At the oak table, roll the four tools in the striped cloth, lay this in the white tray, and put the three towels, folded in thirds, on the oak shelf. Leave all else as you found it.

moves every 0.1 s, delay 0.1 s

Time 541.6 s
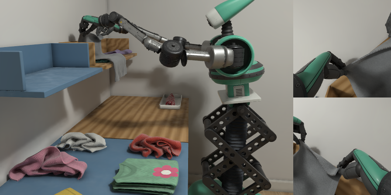C514 R427509678429562466436423492000t516539624i524548625m506546624r490543556l478542551e553527717 L418504621436572529565570470000t517462626i525447627m507449627r490457555l478458550e527529559

R511513498499498500500 L513516498
R513511498498498501500 L516514498
R515510498498498501500 L518513497
R515509499498497501500 L518513497501501501500
R514508498498497500500 L518513498e507512481
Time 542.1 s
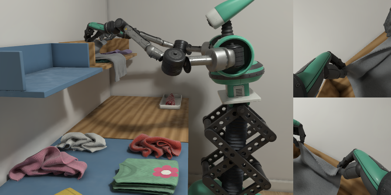C514 R432516677430561463437423492000t516539624i524548625m506546624r490543556l478542551e557532724 L425513619436571529565570470000t517462626i525447627m507449627r490457555l478458550e529537550

R514509498498497500500 L518513498
R514509498498498501500 L517513498500500501500
R514509499498498501500 L517513498
R514510498498497500500 L518513497
R513509498497496500500 L518513497
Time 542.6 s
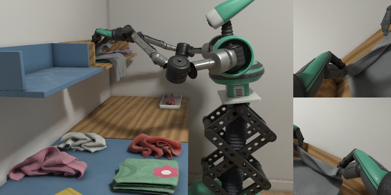C514 R440522676431558457439421492000t516539624i524548625m506546624r490543556l478542551e563537730 L435520618435570530563572471000t517462626i525447627m507449627r490457555l478458550e533544541

R512509498497496500500 L516512498
R511508499498497500500 L514510498
R508507499499498500500 L510507498
R505504499499499500500 L506505499500500500500
hold
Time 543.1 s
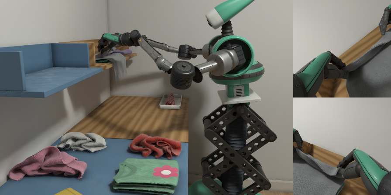C514 R446526675433556451439421492000t516539624i524548625m506546624r490543556l478542551e567540734 L442526617435570530563572471000t517462626i525447627m507449627r490457555l478458550e537549536

hold
R501499500500499500500
hold
hold
hold
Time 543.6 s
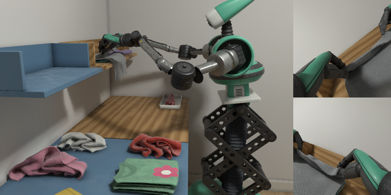C514 R447526675434556450439421492000t516539624i524548625m506546624r490543556l478542551e567540734 L443527617435570530563572471000t517462626i525447627m507449627r490457555l478458550e537549535

hold
R500500500 L500500500
R500501500 L500501500501500501500
R500503499 L500503500501500502500
R500504499500500501500 L500504500501500503500
R500504500 L500504500502501504500
R500503500500500501500 L500504500502500504500
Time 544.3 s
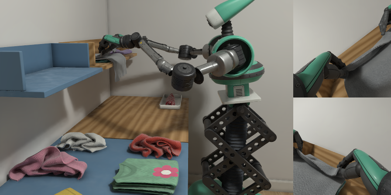C514 R447527675434556451439421492000t516539624i524548625m506546624r490543556l478542551e567541734 L443528617433568530562573472000t517462626i525447627m507449627r490457555l478458550e538551535

R500503500 L500504500
L501502500500500501500
hold
hold
L500500500
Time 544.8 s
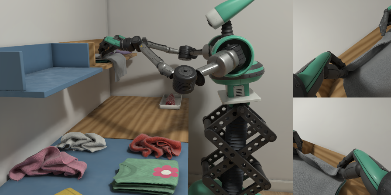C514 R446529675433555451440420492000t516539624i524548625m506546624r490543556l478542551e567541734 L443529617431565532559576473000t517462626i525446627m507449627r490457555l478458550e539553534

hold
Rt504534482 Lt503458479
Rt503525488i496490495m499493494r500499502l500499501 Lt501469486i495514494m498513491r500501502l500501501
Rt501506497i499504500m500507499r500497504l500499503 Lt499491495i498500498m499498496r500501504l501501503
Rt500492500i501514501m501517501r500498508l501497506 Lt498507498i499490499m499487499r500502508l501502507
Rt500489501i501514500m501517502r500499505l501498507 Lt498510498i501487500m499487499r500501505l500502505
Rt499487501i500512499m501514502 Lt498512499i500490499m499488500l500501503
Rt499494500i500505499m500505500r500500502 Lt499506500i500497500m500496500r500500502l500500502
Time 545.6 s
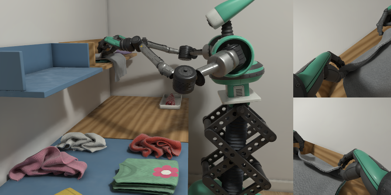C514 R446529675433555451440420492012t516534624i524560626m506561625r490541563l479539557e567541734 L443529617431565532559576473012t515465624i524438626m506439626r490459562l479461556e539553534

Rt500499500i500500499m500500499r500500502
Rt500501500i500498500m500498500r500500502 Lt500499500i500502500m500502500r500500502
R501499500r500500502 L501499500r500500502l500500502
R501498501 L501498500m500501500
R500497501 L501497500
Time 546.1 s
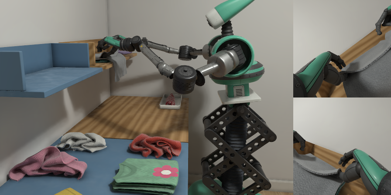C514 R447529675433555451440420492021t515529624i524564625m506565625r490541566l479539559e567541734 L443529617431565532559576473020t515471624i524436625m506436625r490459565l478461559e539553534

R500497501
R501498500 L502498499
R501498501
R501498501 L502498499
R501498501e503497502 L502499500
